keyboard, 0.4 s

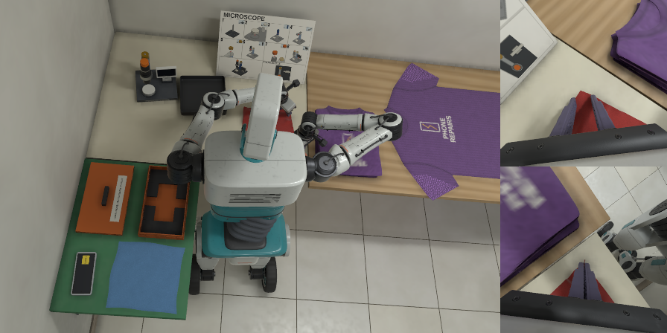R 389 1773 1007, 0 100 -7, -74 -4 -67, 2. L 346 1773 1251, 28 92 27, 68 0 -73, 36. Base. Camera 1789, 9 88 47, 99 -10 0

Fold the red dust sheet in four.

L> q1 x10
